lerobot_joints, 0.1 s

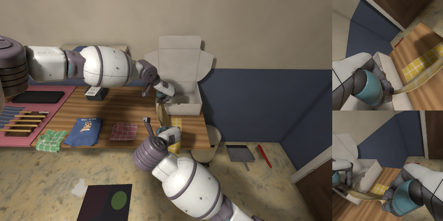R joints 36 14 -51 122 -27 -104 136, 614 17 958, 71 35 -61, 29 -94 -20, 0, tips 21 48 154, 30 63 155, 6 60 155. L joints 110 26 -115 80 96 -32 -38, 839 16 953, 36 18 -91, -13 98 15, 0, tips 18 -47 154, 30 -59 154, 5 -60 154. Torso joints 524. Base. Head 0 43. Camera 166 -1 1503, 73 0 -68, 0 -100 0
{"right_j1.pos": 35.9, "right_j2.pos": 13.6, "right_j3.pos": -51.0, "right_j4.pos": 122.2, "right_j5.pos": -27.2, "right_j6.pos": -104.2, "right_j7.pos": 136.1, "right_grip.pos": 0, "right_thumb_x.pos": 20.6, "right_thumb_y.pos": 48.5, "right_thumb_z.pos": 154.0, "right_index_x.pos": 29.7, "right_index_y.pos": 63.4, "right_index_z.pos": 155.1, "right_middle_x.pos": 6.0, "right_middle_y.pos": 60.0, "right_middle_z.pos": 154.6, "left_j1.pos": 110.0, "left_j2.pos": 25.9, "left_j3.pos": -115.2, "left_j4.pos": 80.1, "left_j5.pos": 96.0, "left_j6.pos": -32.2, "left_j7.pos": -38.5, "left_grip.pos": 0, "left_thumb_x.pos": 17.6, "left_thumb_y.pos": -47.4, "left_thumb_z.pos": 153.5, "left_index_x.pos": 29.5, "left_index_y.pos": -59.2, "left_index_z.pos": 153.6, "left_middle_x.pos": 5.3, "left_middle_y.pos": -59.7, "left_middle_z.pos": 153.9, "t1.pos": 523.5, "forward.pos": 0.0, "left.pos": 0.0, "turn_left.pos": 0.0, "pan.pos": 0.0, "tilt.pos": 43.1}

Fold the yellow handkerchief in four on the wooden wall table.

{"right_j1.pos": 34.3, "right_j2.pos": 11.4, "right_j3.pos": -51.1, "right_j4.pos": 119.9, "right_j5.pos": -29.7, "right_j6.pos": -102.2, "right_j7.pos": 136.2, "right_grip.pos": 0, "right_thumb_x.pos": 22.7, "right_thumb_y.pos": 65.5, "right_thumb_z.pos": 148.3, "right_index_x.pos": 28.9, "right_index_y.pos": 51.1, "right_index_z.pos": 150.3, "right_middle_x.pos": 6.4, "right_middle_y.pos": 55.6, "right_middle_z.pos": 152.2, "left_j1.pos": 108.8, "left_j2.pos": 27.0, "left_j3.pos": -115.3, "left_j4.pos": 79.8, "left_j5.pos": 96.3, "left_j6.pos": -31.6, "left_j7.pos": -40.3, "left_grip.pos": 0, "left_thumb_x.pos": 23.2, "left_thumb_y.pos": -64.5, "left_thumb_z.pos": 147.9, "left_index_x.pos": 28.9, "left_index_y.pos": -51.7, "left_index_z.pos": 150.7, "left_middle_x.pos": 6.0, "left_middle_y.pos": -56.2, "left_middle_z.pos": 151.9, "t1.pos": 523.7, "forward.pos": 0.0, "left.pos": 0.0, "turn_left.pos": 0.0, "pan.pos": -0.2, "tilt.pos": 43.1}
